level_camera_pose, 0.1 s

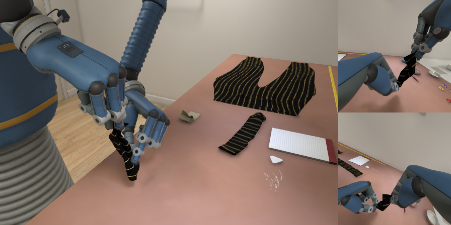R -130 287 507, 17 98 10, 88 -11 -47, 0, tips 26 60 199, 30 84 201, 11 72 101, -19 69 90. L -98 435 567, -20 69 -69, -86 21 46, 0, tips 25 -61 198, 31 -83 200, 11 -72 101, -18 -69 90. Camera 521, 0 46 89, 100 0 0
R468572377517598510588489453000t500500500i500500500m500500500r500500500 L476609392480569431414521546000t500500500i500500500m500500500r500500500

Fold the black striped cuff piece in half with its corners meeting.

Rt501521493i504481494 Lt502499498i500499499m500501507r500503507
